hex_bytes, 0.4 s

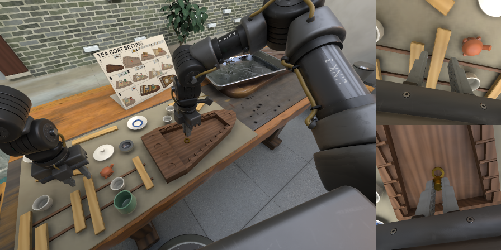R -3 461 403, 0 100 0, 57 0 -82, 12. L -346 466 208, 0 100 -1, 83 1 56, 34. Base. Head -19 46. Camera 545, 0 72 69, 100 0 0

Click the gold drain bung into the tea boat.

800800800800800800FF47FE8048208018027E8AFC800800800800800
